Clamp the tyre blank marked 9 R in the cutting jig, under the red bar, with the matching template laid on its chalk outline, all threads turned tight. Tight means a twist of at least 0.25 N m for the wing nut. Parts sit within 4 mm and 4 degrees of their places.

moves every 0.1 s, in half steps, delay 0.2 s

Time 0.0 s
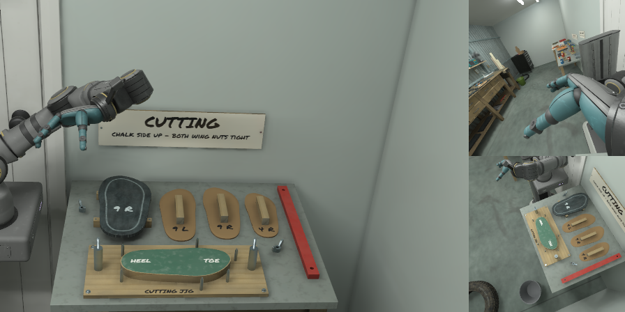C528 R423668561484542411402506520081t513490603i518589604m503590605e409688648

hold
R502502499501500502500
R508512494508496504500
R517530486518490509500
R528554477531482516500
R541578474545474522500
R552602475559464526500
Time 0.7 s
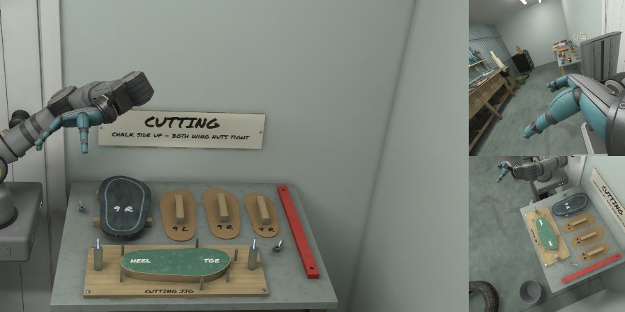C528 R424671561485546412402502518081t513490603i518589604m503590605e409688648

R561622483571454532500
R569640495579444535500e495484481
R577654514586436537500e492482478
R583662540592426538500e492480478
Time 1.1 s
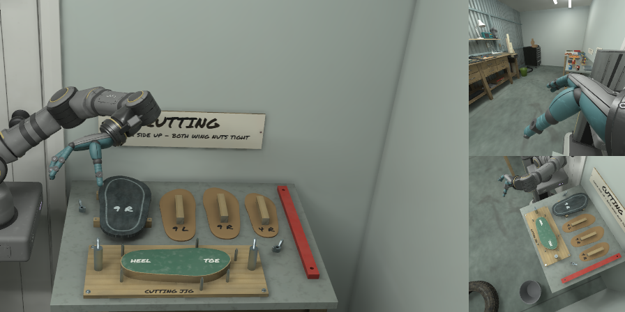C528 R433689557492571430401484495081t513490603i518589604m503590605e410687645

R585662570596418537500e492482478
R583654600598408536500e489480481
R580638626597400531500e487480482
R575618651596394527500e486480483
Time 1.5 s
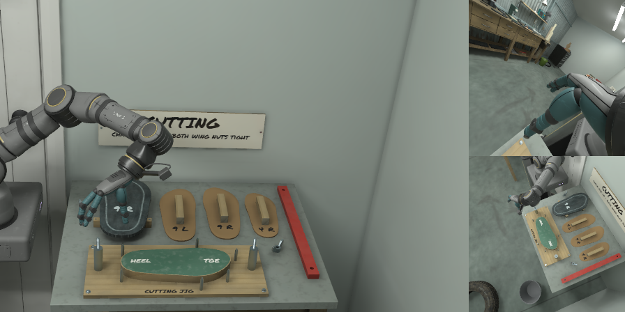C528 R447719564491597476421479442081t513490603i518589604m503590605e409684641

R564594670590390524500e486478486
R552568683584390516500e483478489
R540542688579390510500e479476491
R528520686572394505500e479478491
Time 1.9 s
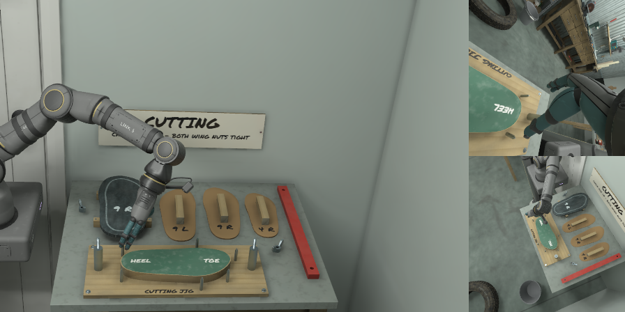C528 R460742592471593523476516404081t513490603i518589604m503590605e407681638

R517500676562398500500e479478491
R506488662554408496500e481480493
R499478645546418493500e481482495
R493474623539430493500e483484496
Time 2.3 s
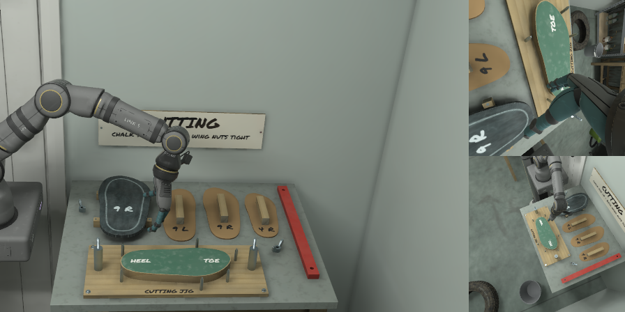C528 R465747626445577533535557426081t513490603i518589604m503590605e403677637

R491474599530442493500e487488497
R491478573523456494500e490490498
R492484546515470496500
R495492522509486498500
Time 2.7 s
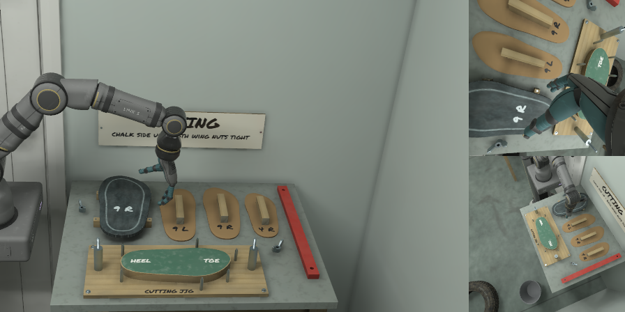C528 R464743648435572524562569462081t513490603i518589604m503590605e400674636

hold
hold
hold
R502498499500500500500
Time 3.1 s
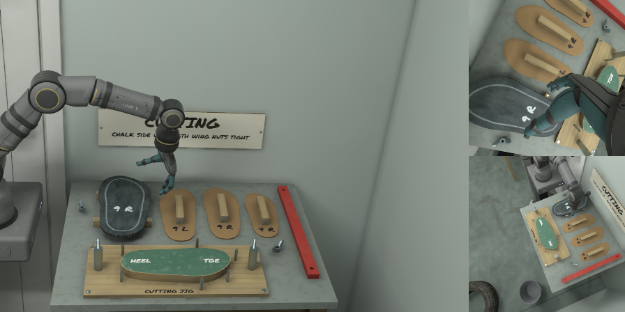C528 R462740656433572519569569480081t513490603i518589604m503590605e399674636

hold
R500510497t500506501i500494501m500494500
R500530497t500511501i500489501m500488500
R500558494t500511501i500488501m500488500
R500584494t500512500i500489500m500488500
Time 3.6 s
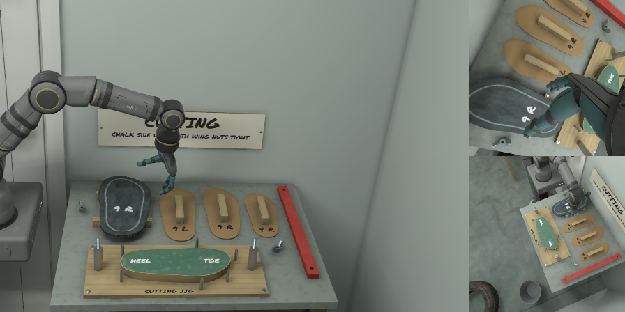C528 R463741656433572519569569480081t513491604i518588605m503589605e399674636

R500590494t500511500i500489500m500488500
R500576497502500499500t500512500i500489500m500488500
R500548497t500513500i500489500m500488500
Rt500511500i500489500m500489500
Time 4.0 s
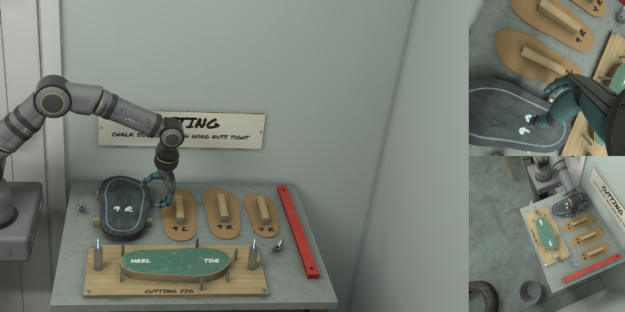C528 R463756655433572519569570480052t513507605i518571606m503571605e402676637

Rt500509500i500494500m500495500
Rt500503500i500495500m500496500
Rt500499500m500499500
Rt500506498i500494498m500496499
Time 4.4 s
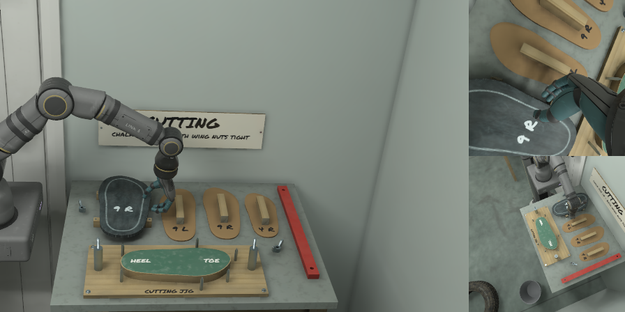C528 R463760655433572519569569481029t513519605i518560606m504560605e404678637

Rt500502500i500499500m500499500
Ri500501500
hold
Rt500499500
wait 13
R500506500
R497512500
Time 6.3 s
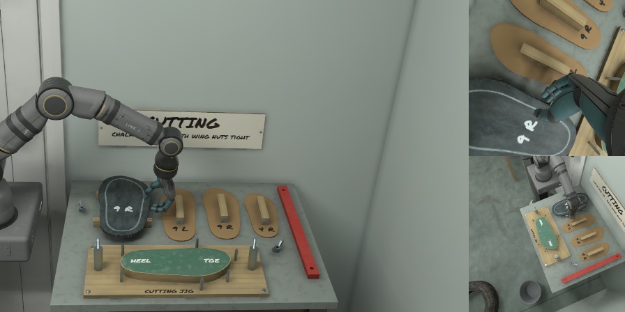C528 R463760655433572519569569481025t513520604i518558605m504558605e404678637

R497524500
R496530501
R494532502
R491526502
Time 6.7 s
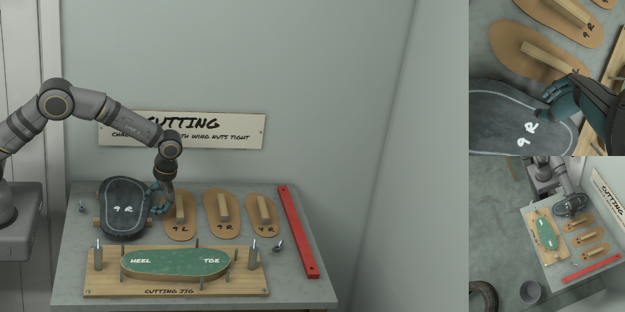C528 R462763655433572519569569481025t513520604i518558605m504558605e404678637

R486518502
R484508503
R480502504
R481500505t500503500i500497500m500497500
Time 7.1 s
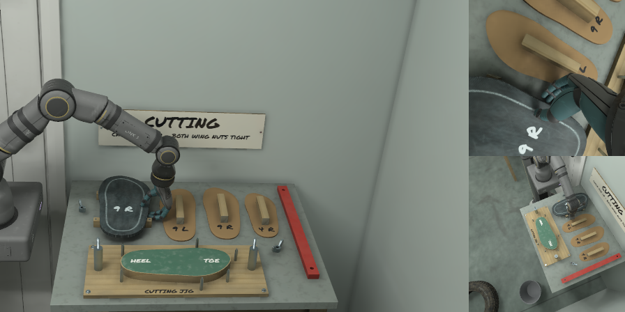C528 R460767656433572519569569481025t513520604i518558605m504558605e405679637

R483500504t500505500i500495500m500495500
R488500502i500495500m500495500
R493500501t500499500i500495500m500495500
Rt500497500i500499500m500495500
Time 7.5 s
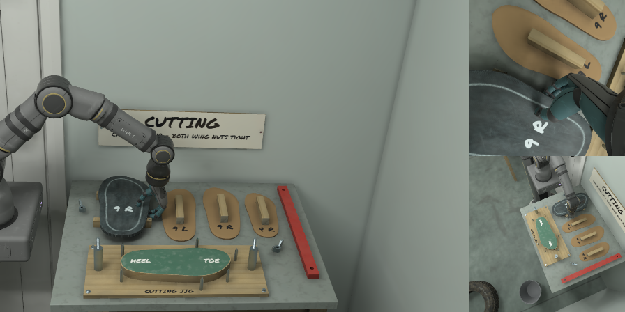C528 R457767657433572519569569481019t513523604i518555605m504555605e403677637

R497502500498500501500m500495500
Rm500494500
Rt500499500i500498499m500498499
Rt501514497i499490497m500496498
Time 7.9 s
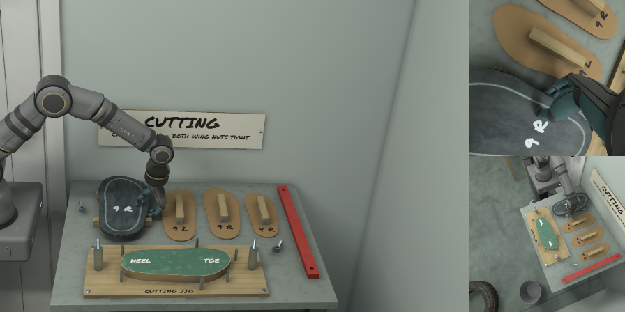C528 R457768657433572519569570480018t513522604i518554606m504550606e402676637

R500498500t503528489i499482493m500492495
Rt505537482i499477489m501488493
Rt505534483
Rt505535482m501487493
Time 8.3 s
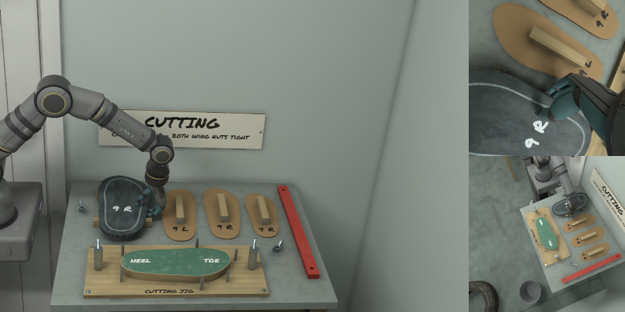C528 R457768657433572519569570480012t512524604i517550604m503549605e402677637

Ri499480491
Rt505534483
R500498500501500502500
R500494500504500505500
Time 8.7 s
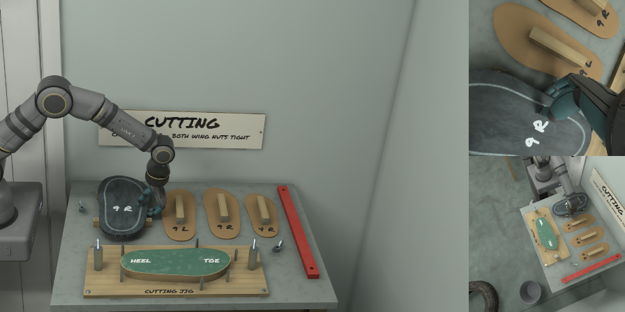C528 R457767657432571519568571480010t513526603i518549604m506548605e403677637

R500490497505500512500
R500484497505500519500
R499476498509500529500
R498470501511500535500
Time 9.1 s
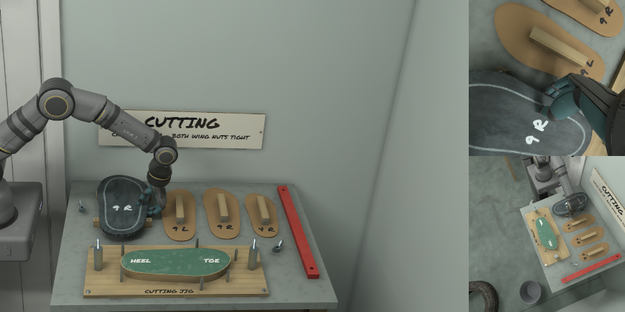C528 R456766657428566521564575482009t513527603i518548604m506548605e404678637

R497464500513500541500t505533482i498480491m498485493
R497460500513500544500
R497450497512502542500
R500440494511504538500t506534481i499484492
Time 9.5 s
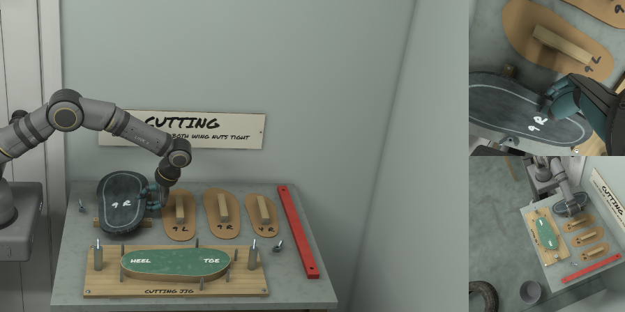C528 R456760657415547524545588487005t512528603i518545603m506546604e410685635

R507426489512510529500
R513414481511518522500t506536480i499486493m498490495
R519408473509526514500
R523408465506534508500
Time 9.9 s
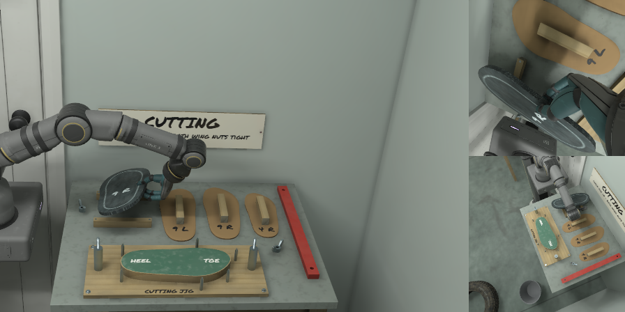C528 R456748656408526531525597492004t514527604i517543603m505543603e415693633

R525416461505540503500m503494498
R523426459506544500500
R521440456506546500500
R518448456506548500500m500492496
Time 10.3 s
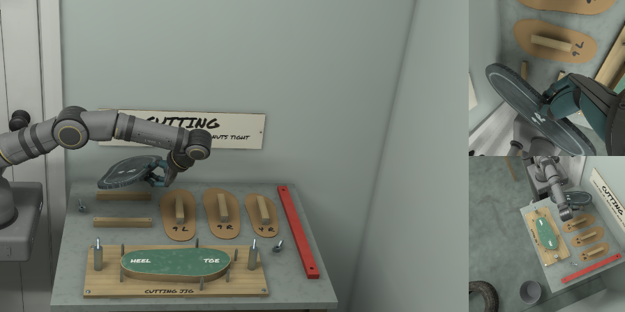C528 R460734652415521548520598492003t515527604i518543603m502542603e415692628

R518456456506548500500
R517462457506546498500
R515468456506546498500
R514470454506548498500
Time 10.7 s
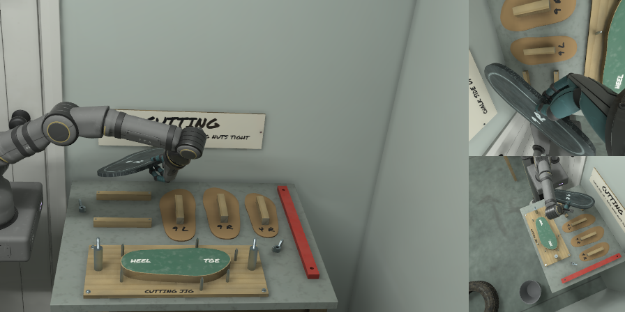C528 R465723644436520574517598489003t515527604i518544603m503543603e411687621

R514472454506548498500t502536479m502493497
R514476454506546498500
R513478453504546499500
R513482450503546497500
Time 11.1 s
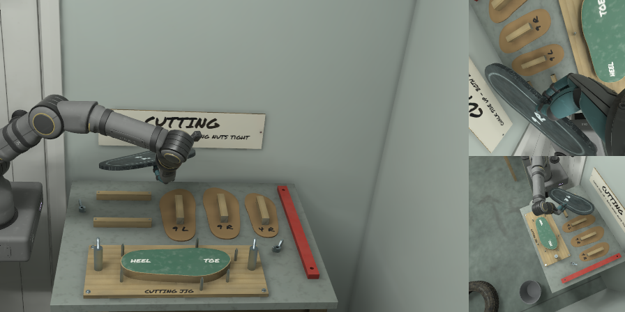C528 R469718637461519590516598487004t515527604i518544603m503543603e405681617

R513484447505548496500
R515488443503546495500
R519494435503546495500
R519500426502544496500
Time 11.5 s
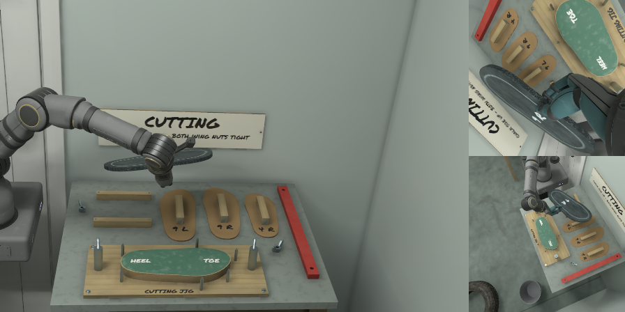C528 R472715628490517598513598484004t514527604i518544603m505544604e399675614

R522510417503540497500
R523522405503534497500
R526540397502524499500
R524556391500516497500
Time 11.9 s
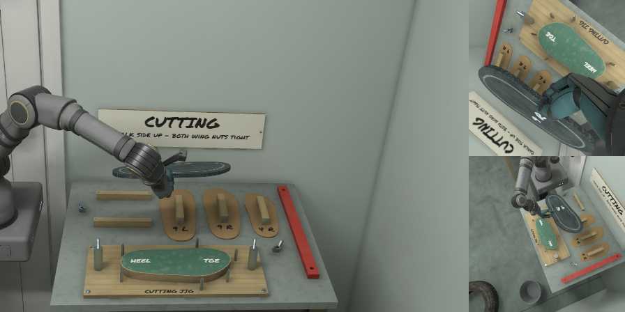C528 R477716614517516597511598482004t514527604i518544603m505544604e395673612

R519574398502508499500
R511586407502504499500
R505590422
R501588439
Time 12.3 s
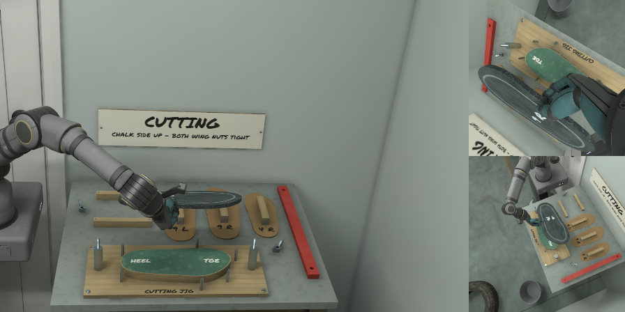C528 R482727595526516595510598481004t514527604i518544603m505544604e401681603

R498574457
R495560473t503536479i498486493m499491496
R494538484
R496524493
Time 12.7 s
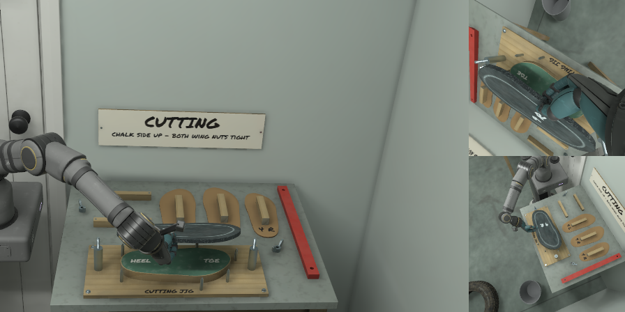C528 R482743584526516595510598481004t514527604i518544603m505544604e405694595

R499510496i497488494
hold
R500498500
Ri495491496
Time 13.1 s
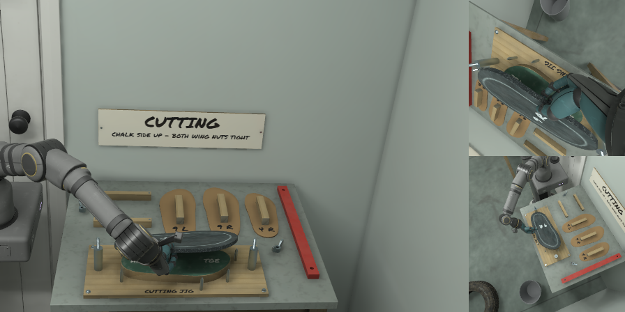C528 R482748582526516595510598481004t513527604i521543603m503544604e406697593

hold
R498498501502500499500
Ri497486494
Ri498485492
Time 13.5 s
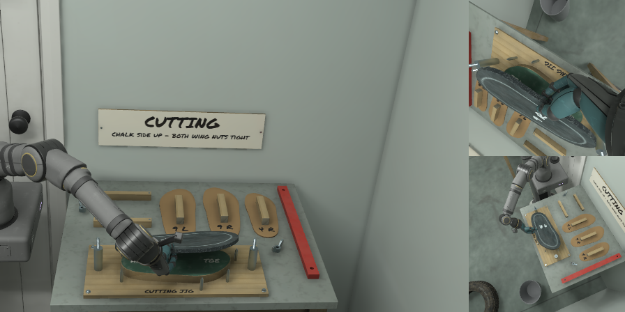C528 R482748582526516595510598480004t513528604i520544604m502545605e406697593

R500496500
Ri500483491
hold
hold
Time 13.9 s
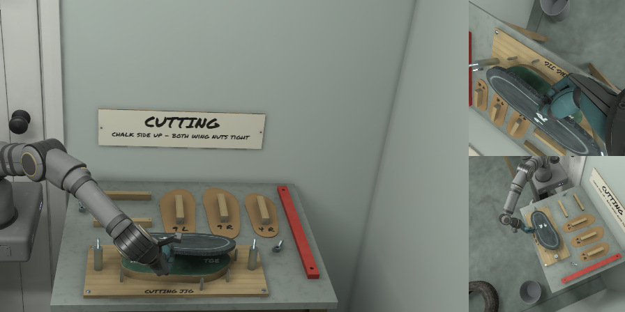C528 R481748582526516595510598480004t512529604i515545604m502545604e406697593

Ri499484493
hold
R498496501
hold
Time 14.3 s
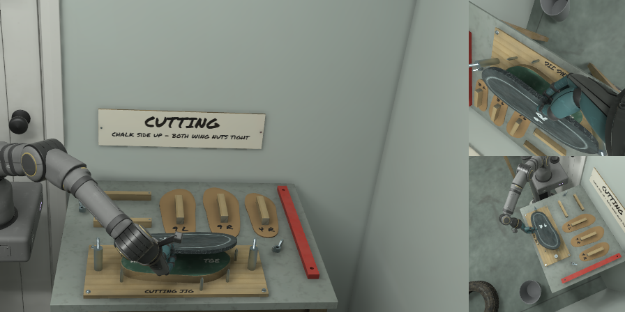C528 R482747582526516595510598480004t513529604i517545604m502545604e406697593

hold
hold
R498500501500502497500
R500502503495506494500
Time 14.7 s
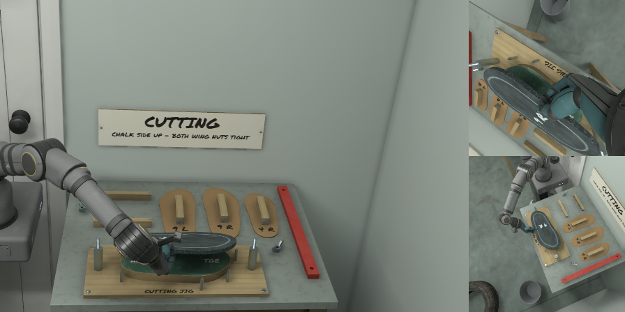C528 R481747582526516595510598480004t513529604i517545604m502545604e406697593

R498508504491508492500
R498514504488510492500
R497522505489508493500
R497526505490506498500
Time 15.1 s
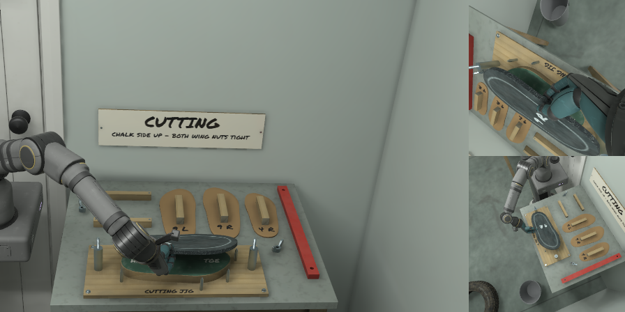C528 R482749583530519593513596476004t512529604i517545604m502545604e405693595

R498522504487506506500
R498518501485506513500
R500512500480508517500
R500512500479508518500
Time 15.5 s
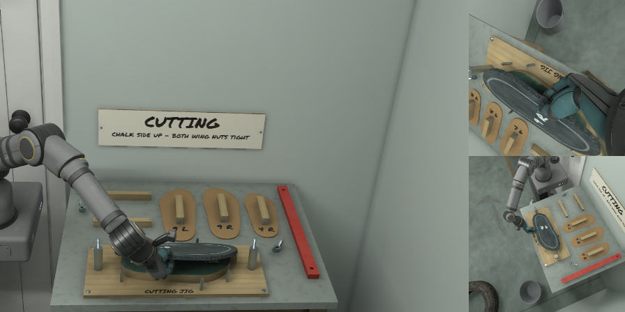C528 R481754583534527590511594467004t512529604i517545604m502545604e404689598

R502512499476506518500t503534479i500483491
R500514500477506519500m502488494
R502512499477504519500
R501512502477504519500t504532481i500480490m502486493
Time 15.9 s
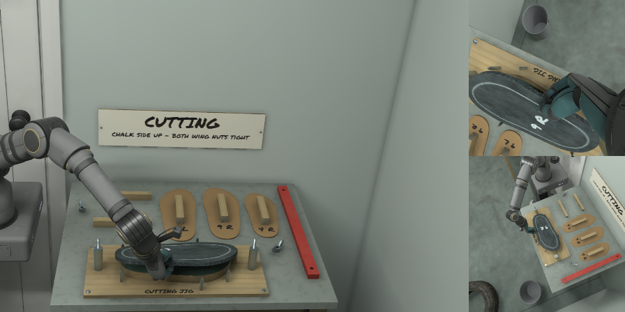C528 R481757583534543583500589454004t511530603i517547605m502547606e405687602

R501512502474504519500
R501512502474504519500t502524488i500483493m502488494
R501512502477502516500t501508497i500494498m501496498
R501512502480502514500t500499500i500499500m500500499
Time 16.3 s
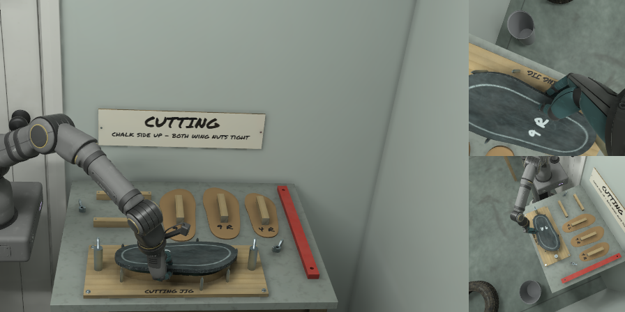C528 R481760582530559575488580442004t511532602i516549605m502548607e407687607

R500512500t500499500i499499499m499501499
R497512497t500499500i499499499m499502499
R496512493497500503500t500499500i500499499m499503500
R494512487t500495501i500503499m500509500
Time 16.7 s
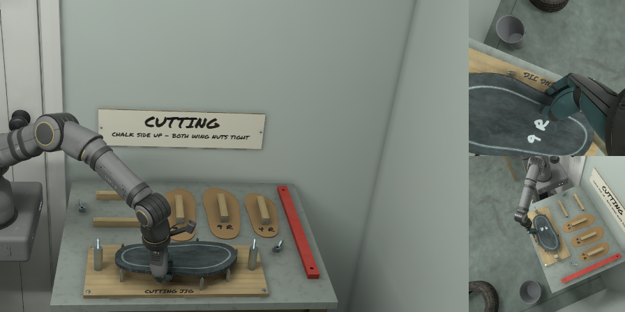C528 R481761582527568568482573434008t511529602i517552606m503548606e409688611

R492510478t501493502i500506500m500513500
R489508468t501493502i501505500m500515500
R490502472t501494502i501502500m501512500
R492496478t501499501m501501500
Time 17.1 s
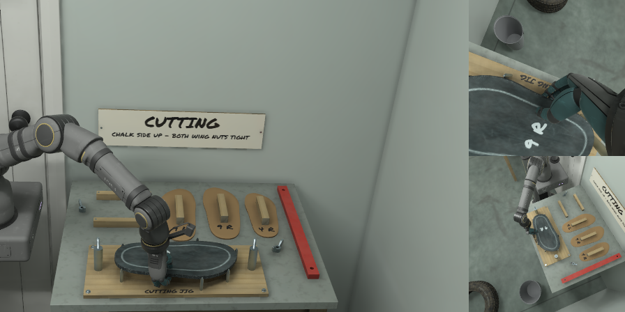C528 R480763580526569568481572434019t512523603i517556605m503555605e410688611

Rt500502500m501497500
Rm500495501
Rm500497500
Rt500501500
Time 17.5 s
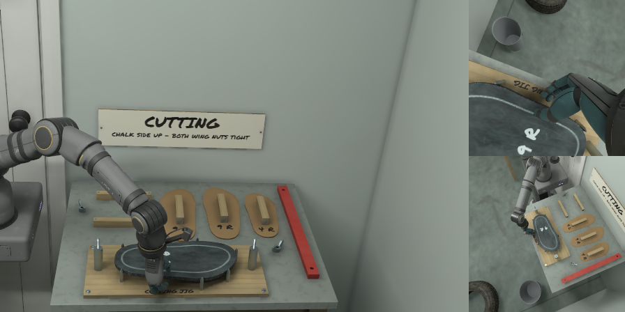C528 R479763576526569568481572434024t513521605i518556605m504559605e410689609

hold
R500498500t500496500i500504500m500503500
R499492498t500492500i500508500m500508500
R497482497t500492500
R496460501
R495438512
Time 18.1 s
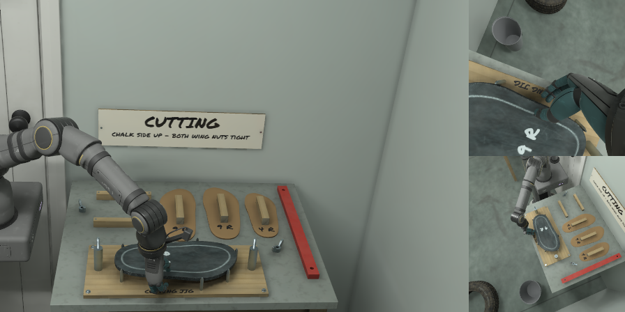C528 R479762576526569568481572433027t512519604i518560605m503559605e409689609

R495416535499498498500
R500406560497494500500
R508408584493484498500
R514418598489474496500
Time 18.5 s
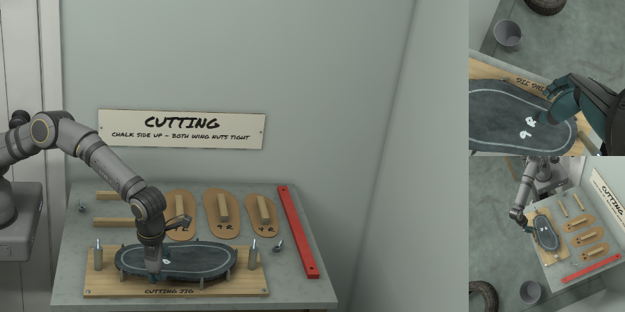C528 R478753578526569567481572433037t512514604i518564605m503564605e407684611

R521434603484462493500
R525448599478452490500
R529464593476446486500
R528474586476442484500
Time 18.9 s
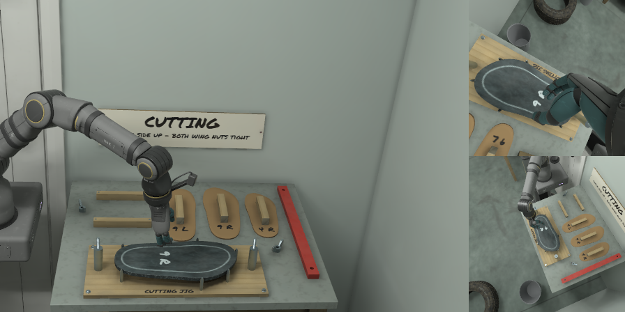C528 R480737594518573566493568427038t512514604i518564605m503564605e402676620

R527482579479442481500
R527486576480442480500
R528492573484442477500
R528494573484442474500
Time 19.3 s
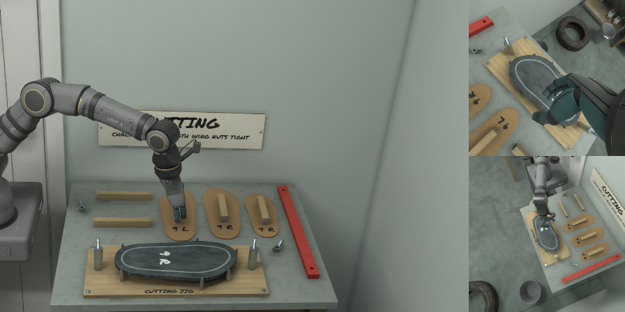C528 R485732611504582558527555421038t512514604i518564605m503564605e398672627

R527498569487442472500
R527500569490442472500
R527504569494442471500
R529508569497442471500
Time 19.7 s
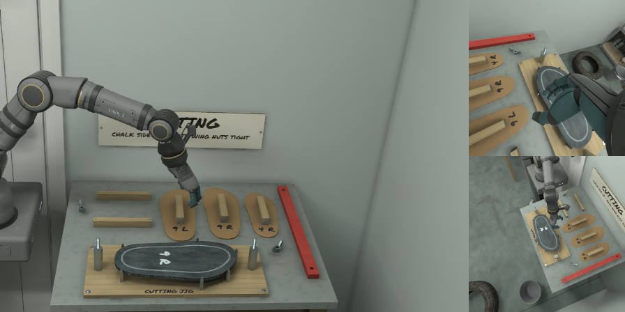C528 R489731624497587549562540432038t512514604i518564605m503564605e395670630

R529512569498442470500
R533518571501442470500
R536526574504442471500
R540534579507444471500
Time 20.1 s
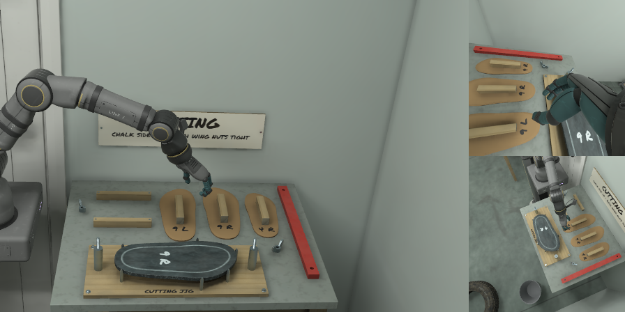C528 R494733637496589544588524460038t512514604i518564605m503564605e395670629

R547546584509450474500
R551560585509456479500
R552576581508468485500
R552586574505480491500
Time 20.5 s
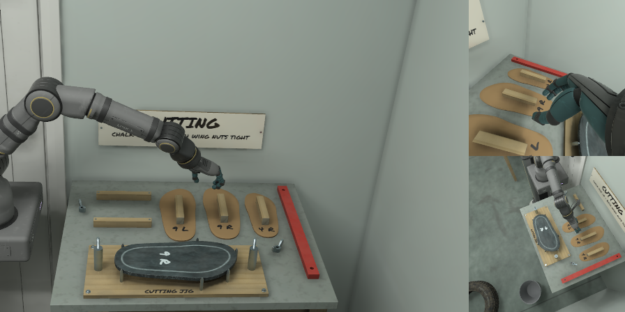C528 R501738651496589546600508494038t512514604i518564605m503564605e401675626

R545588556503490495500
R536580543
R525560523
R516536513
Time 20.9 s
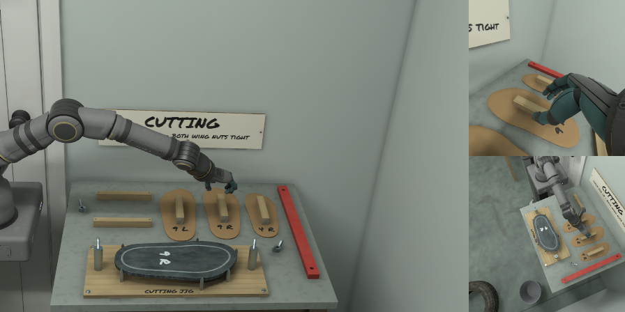C528 R510751664495588548600501509038t512514604i518564605m503564605e413689627

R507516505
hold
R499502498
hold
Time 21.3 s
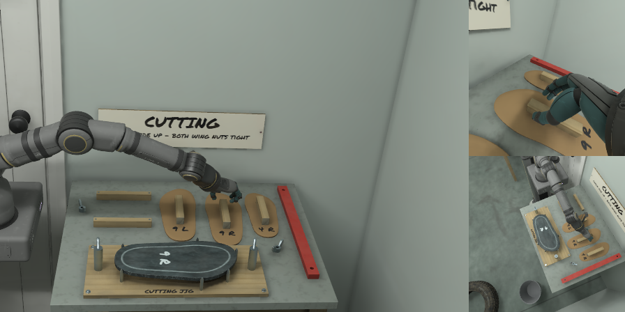C528 R514761669495588548599500511038t512514604i518564605m503564605e417697629

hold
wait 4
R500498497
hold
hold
